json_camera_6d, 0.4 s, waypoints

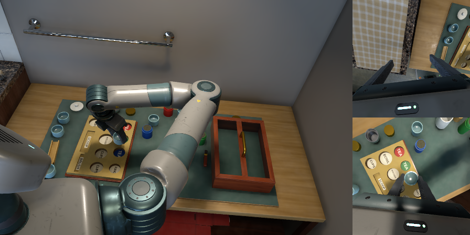R -223 73 1145, 9 51 85, 79 48 -37, 46. L -732 -63 989, -8 68 73, 96 -14 24, 128. Base. Camera 1015, 8 -68 -73
{"right": {"position": [-0.223, 0.073, 1.145], "rotation": [0.601, -0.710, 0.367, 0.794, 0.481, -0.372], "gripper": 0.046}, "left": {"position": [-0.732, -0.063, 0.989], "rotation": [-0.268, -0.717, 0.643, 0.960, -0.145, 0.239], "gripper": 0.128}, "base": [0.000, 0.000, 0.000]}

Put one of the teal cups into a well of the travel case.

{"right": {"position": [-0.300, 0.104, 1.140], "rotation": [0.602, -0.706, 0.372, 0.794, 0.483, -0.369], "gripper": 0.036}, "left": {"position": [-0.733, -0.063, 0.989], "rotation": [-0.268, -0.717, 0.643, 0.960, -0.145, 0.238], "gripper": 0.128}, "base": [0.000, 0.000, -0.001]}
